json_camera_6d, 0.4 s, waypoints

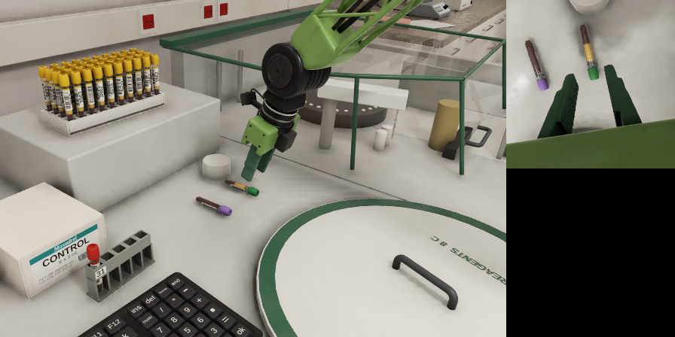R 0 10 889, -30 74 60, 57 -37 73, 36. Camera 479, 4 -88 -47
{"arm": {"position": [0.000, 0.010, 0.889], "rotation": [-0.763, -0.566, 0.312, 0.572, -0.367, 0.734], "gripper": 0.036}}

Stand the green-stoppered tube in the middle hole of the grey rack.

{"arm": {"position": [-0.003, 0.019, 0.896], "rotation": [-0.753, -0.587, 0.296, 0.573, -0.366, 0.733], "gripper": 0.036}}
